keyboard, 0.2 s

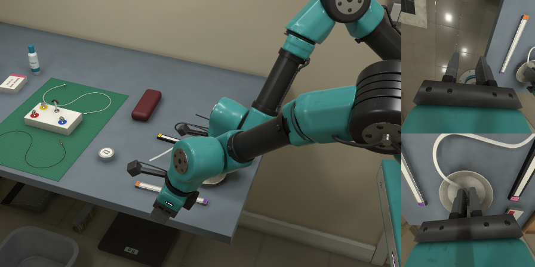R 57 912 978, -21 98 2, 13 1 99, 10. L -54 811 735, -37 92 12, 30 0 95, 36. Camera 1754, 2 63 78, 100 -4 0

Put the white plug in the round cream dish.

R> f1 x10
